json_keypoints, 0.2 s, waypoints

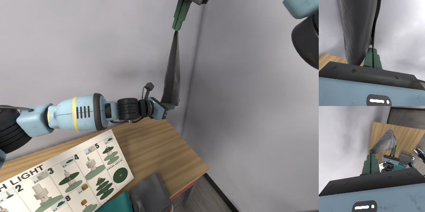R 548 -111 1473, 45 18 -88, -59 -67 -44, 2. L 514 -105 1169, 46 -83 -31, -87 -49 0, 2. Base. Head -6 34. Camera 114 -9 1451, 82 -8 -57, -10 -100 0
{"right": {"points": [494.0, -132.2, 1578.5, 554.0, -103.3, 1478.1, 541.2, -117.8, 1468.6]}, "left": {"points": [458.9, -5.2, 1206.6, 504.7, -110.1, 1168.8, 523.7, -99.5, 1168.8]}, "base": [0.0, 0.0, 0.000], "head": [-0.099, 0.601]}

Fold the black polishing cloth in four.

{"right": {"points": [493.9, -132.2, 1578.6, 553.6, -103.7, 1477.9, 541.5, -117.4, 1468.9]}, "left": {"points": [458.9, -5.1, 1206.7, 505.4, -109.5, 1168.9, 522.9, -99.8, 1168.9]}, "base": [-0.1, 0.0, 0.000]}
